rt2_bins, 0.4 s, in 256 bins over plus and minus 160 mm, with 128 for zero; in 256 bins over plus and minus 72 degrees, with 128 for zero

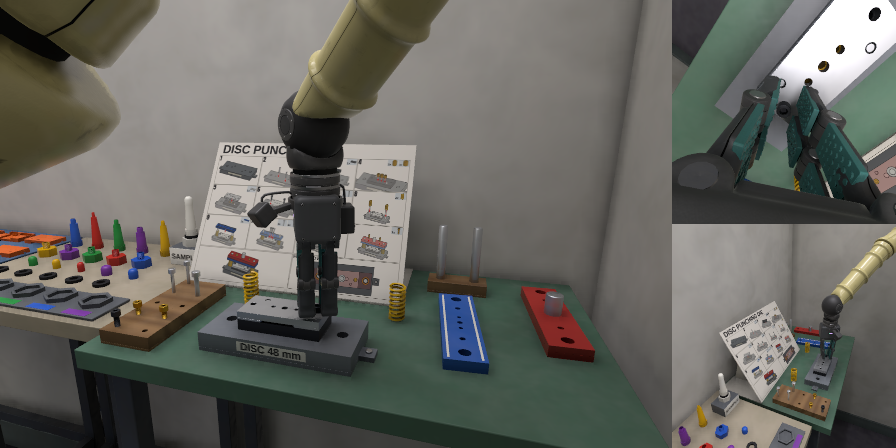R 541 -358 877, 0 0 -100, 98 22 0, 19. Base. Camera 21 -428 1114, 97 8 -24, 8 -100 0

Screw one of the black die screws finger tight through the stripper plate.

0 128 128 128 128 128 182 255 128 128 128
